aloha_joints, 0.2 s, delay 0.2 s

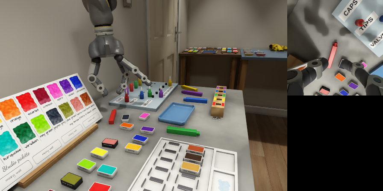R joints 20 56 -4 84 -7 51 121, 622 -235 99, -5 4 -100, -95 -30 4, 27, tips 0 -26 176, 30 124 157, 0 24 178, -30 124 157. Torso joints 878. Base. Camera 465 394 302, 7 -94 -34, -100 -6 -4
[0.353, 0.974, -0.074, 1.467, -0.122, 0.897, 2.116, 0.18, 0.000, -0.026, 0.176, 0.030, 0.124, 0.157, 0.000, 0.024, 0.178, -0.030, 0.124, 0.157, 0.878, 0.000, 0.000, 0.000]

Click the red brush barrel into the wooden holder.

[0.337, 1.033, -0.111, 1.457, -0.018, 0.831, 2.290, 0.18, 0.000, -0.027, 0.176, 0.030, 0.125, 0.156, 0.000, 0.024, 0.178, -0.030, 0.124, 0.157, 0.878, 0.000, 0.000, 0.000]
